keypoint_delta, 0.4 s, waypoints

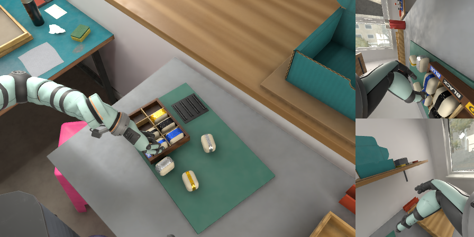R 7 463 90, 38 45 81, 92 -12 -37, 81, tips 13 -10 103, 18 89 104, 3 90 105. L -108 795 455, 55 74 39, -57 -1 82, 24, tips 13 -13 104, 12 -63 105, 6 -36 58. Base. Camera 863, -5 83 56, 100 6 0

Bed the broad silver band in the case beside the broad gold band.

R500500500501501499501500499 L519496450482510502492509497t500502500i500497500m500500504 B500500500
